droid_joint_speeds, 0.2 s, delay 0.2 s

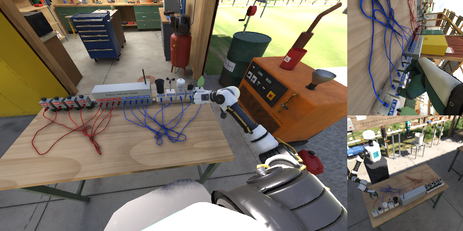R joints 8 49 108 69 -54 -79, 536 -378 136, 70 -20 -68, 27 96 0, 29, tips 15 17 124, 15 77 125, 6 44 74, -10 40 66, -21 39 60. Torso joints 395. Base. Head -22 48. Camera 70 -35 635, 61 -25 -75, -37 -93 0

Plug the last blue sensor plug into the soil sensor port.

done
